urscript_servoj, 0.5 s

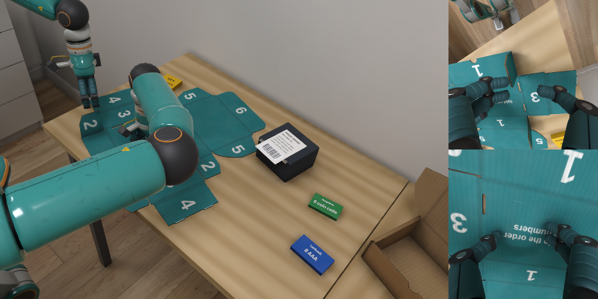R joints 107 32 -84 82 90 -78 -25, 509 18 19, 1 1 -100, -15 99 1, 72, tips 0 -45 145, 12 44 147, -12 44 146. L joints 106 79 -85 116 -78 72 127, 444 210 87, -4 -14 -99, 34 93 -14, 40, tips 0 29 129, 12 -28 130, -12 -28 130. Torso joints 418. Base. Camera 168 -622 768, 48 51 -71, 78 -62 8
servoj([1.8667, 0.5521, -1.4676, 1.4338, 1.5682, -1.3644, -0.4426]) # right
rq_move(109) # right
set_thumb([0.000, -0.045, 0.145]) # right
set_index([0.012, 0.044, 0.147]) # right
set_middle([-0.012, 0.044, 0.146]) # right
servoj([1.8467, 1.3775, -1.4844, 2.0186, -1.3548, 1.2575, 2.2222]) # left
rq_move(175) # left
set_thumb([0.000, 0.029, 0.129]) # left
set_index([0.012, -0.028, 0.130]) # left
set_middle([-0.012, -0.028, 0.130]) # left
set_torso([0.418])
set_base([0.000, 0.000, 0.0000])

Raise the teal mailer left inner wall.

servoj([1.8554, 0.5433, -1.4780, 1.4258, 1.5568, -1.3522, -0.4424]) # right
set_thumb([0.000, -0.043, 0.146]) # right
set_index([0.012, 0.049, 0.147]) # right
set_middle([-0.012, 0.044, 0.147]) # right
servoj([1.7745, 1.3516, -1.4801, 1.6499, -1.3167, 1.2745, 2.0577]) # left
rq_move(174) # left
set_base([0.000, 0.000, -0.0006])
